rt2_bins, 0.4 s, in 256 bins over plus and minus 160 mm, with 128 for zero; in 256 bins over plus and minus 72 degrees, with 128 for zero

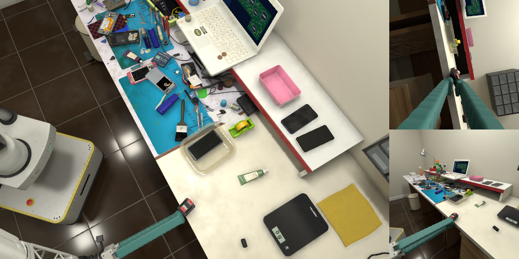R 977 -66 7, 72 69 -5, 24 -19 95, 7. Camera 1048 -115 1179, -8 35 -93, 96 27 1

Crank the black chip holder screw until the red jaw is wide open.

0 128 128 132 88 84 137 255
